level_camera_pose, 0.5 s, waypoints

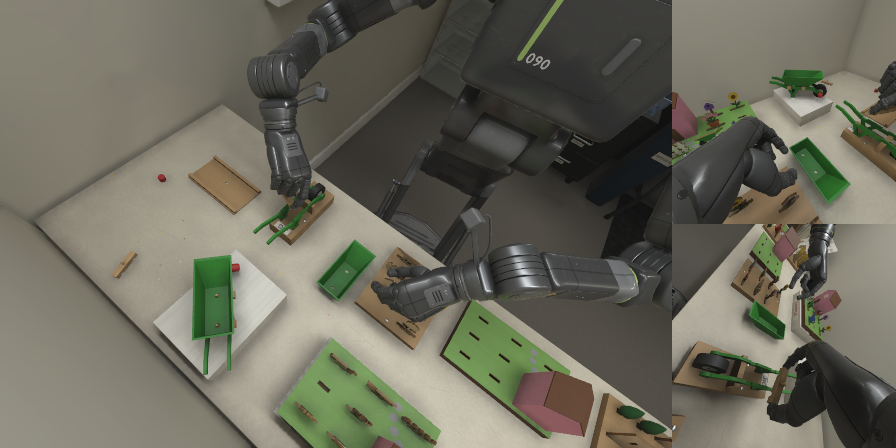R -32 550 372, -22 97 -14, 55 0 -84, 36, tips 15 12 124, 15 82 125, 6 45 62, -10 42 56, -22 41 51. L 167 547 187, -34 83 44, 80 0 60, 13, tips 15 -27 124, 16 -67 126, 6 -43 75, -10 -40 66, -21 -39 60. Base. Camera 1457, 12 87 48, 99 -13 0
R492638343478597486555500416036t500500500i500500500m500500500r500500500l500500500 L542637297466583544580500560013t500500500i500500500m500500500r500500500l500500500 B500500500

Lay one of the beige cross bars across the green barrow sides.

R499644346484596479579500438021t501512499i501488499l501499502 L542637296466583544580500560013r500500501 B500500499
